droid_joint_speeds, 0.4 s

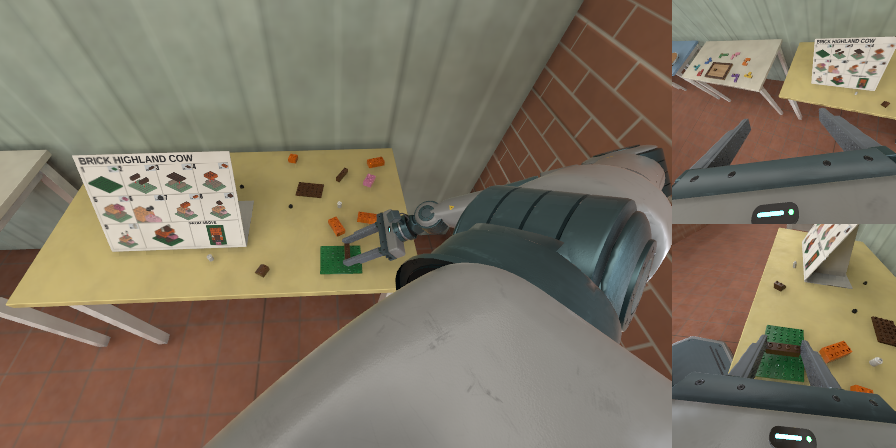R joints -31 70 -19 113 -62 11 -79, 377 -353 58, 52 59 -62, 75 -66 -1, 62. L joints 92 82 -45 139 91 -95 -142, 462 397 594, 68 -3 -73, -24 -95 -18, 128. Torso joints 805. Base. Head -43 55. Camera 105 -49 780, 42 -39 -82, -68 -73 0

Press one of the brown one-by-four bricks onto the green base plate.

[-0.02, -0.06, 0.05, -0.05, 0.01, 0.06, -0.06, 0.59, 0.00, 0.00, 0.00, 0.00, 0.00, 0.00, 0.00, 0.00, 0.000, 0.000, 0.000, 0.000, 0.00, 0.00]
